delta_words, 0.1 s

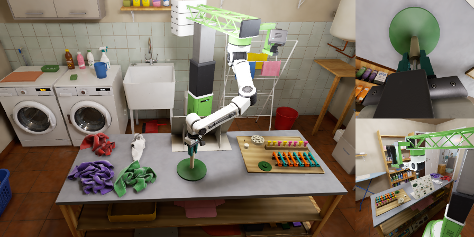R 92 925 1012, 0 100 0, 74 0 67, 26. Base. Camera 1074, 0 56 83, 100 0 0

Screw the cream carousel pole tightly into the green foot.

R right 0 cw 15 close 6
